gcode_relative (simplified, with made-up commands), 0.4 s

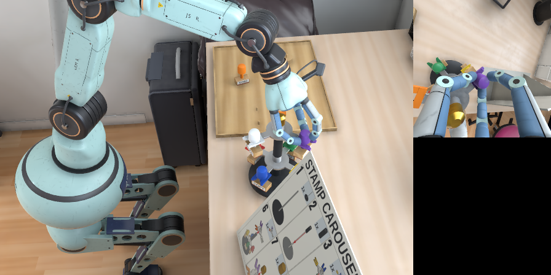R 518 -294 941, 34 -36 -87, -34 -91 25, 23, tips 0 -20 147, 17 9 146, -17 10 146. Base. Camera 252 -887 1644, 6 67 -74, 98 -17 -7

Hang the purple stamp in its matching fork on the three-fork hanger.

G91 G1 X0.0 Y0.0 Z0.0 A0.0 B0.0 C0.0 S32.6
M100 (thumb) 0.0 -9.7 2.4
M100 (index) 9.0 5.3 2.4
M100 (middle) -9.4 6.2 2.7
